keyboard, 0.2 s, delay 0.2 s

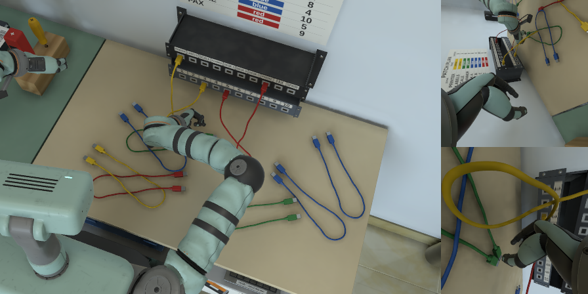R -18 1175 605, 61 79 -8, 14 -1 99, 14, tips 13 21 105, 13 58 106, 5 36 62. L -403 974 692, 0 74 67, -100 0 1, 13, tips 13 -21 104, 13 -58 105, 6 -36 62. Base. Camera 1219, 3 91 42, 100 -3 0

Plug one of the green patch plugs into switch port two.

R> a1 f10 x1 L> x1
